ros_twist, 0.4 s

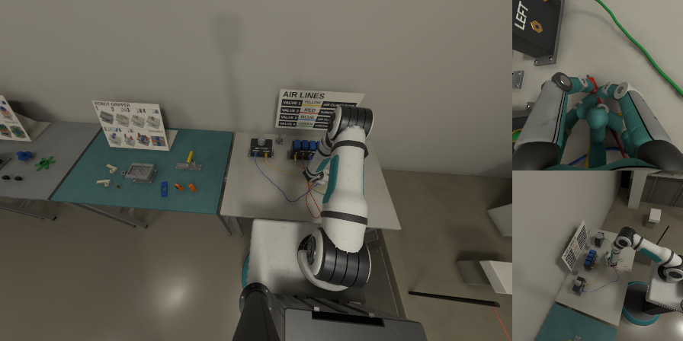R 560 -205 11, 38 -61 -69, -36 59 -72, 27, tips 0 -24 145, 11 -3 145, -10 -14 110, 13 -19 86, -10 -2 144. Base. Camera 10 192 940, 51 4 -86, 9 -100 0

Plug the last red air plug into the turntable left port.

twist: {linear: {x: 0.001, y: -0.009, z: 0.081}, angular: {x: 0.02, y: 0.23, z: 0.08}}
gripper: {position: 0.028}
thumb: {thumb_x: 0.000, thumb_y: 0.000, thumb_z: 0.000}
index: {index_x: 0.000, index_y: 0.000, index_z: 0.000}
middle: {middle_x: 0.000, middle_y: 0.000, middle_z: 0.000}
ring: {ring_x: 0.000, ring_y: 0.000, ring_z: 0.000}
little: {little_x: 0.000, little_y: 0.000, little_z: 0.000}
cmd_vel: {linear: {x: 0.000, y: 0.000}, angular: {z: 0.000}}
